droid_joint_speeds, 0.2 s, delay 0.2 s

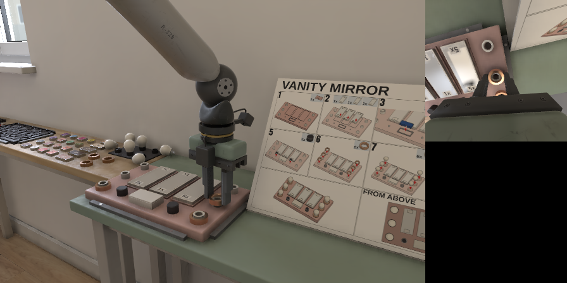R joints -20 43 -2 94 2 44 -24, 572 181 766, 0 0 -100, 67 -74 0, 34. Torso joints 419. Base. Camera 489 -390 1061, 12 95 -30, 99 -13 -1

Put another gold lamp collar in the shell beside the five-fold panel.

[0.00, 0.01, 0.00, 0.00, 0.00, -0.01, 0.00, 1.00, 0.000, 0.000, 0.000, 0.00]
